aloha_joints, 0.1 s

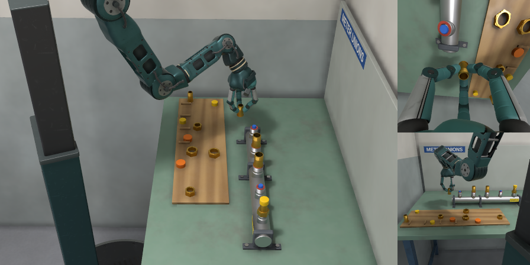R joints -15 19 90 -34 -87 -125, 522 54 956, 0 1 -100, -71 71 0, 15, tips 0 -16 152, 14 8 152, -14 8 152. Torso joints 811. Base. Camera -158 -1288 1960, 29 75 -60, 93 -36 0
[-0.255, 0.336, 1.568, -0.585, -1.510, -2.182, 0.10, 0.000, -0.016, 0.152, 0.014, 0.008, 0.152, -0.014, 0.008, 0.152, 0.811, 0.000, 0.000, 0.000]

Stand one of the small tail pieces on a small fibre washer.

[-0.147, 0.345, 1.628, -0.542, -1.514, -2.306, 0.01, 0.000, -0.007, 0.147, 0.001, 0.001, 0.146, -0.003, 0.001, 0.146, 0.811, 0.000, 0.000, 0.000]
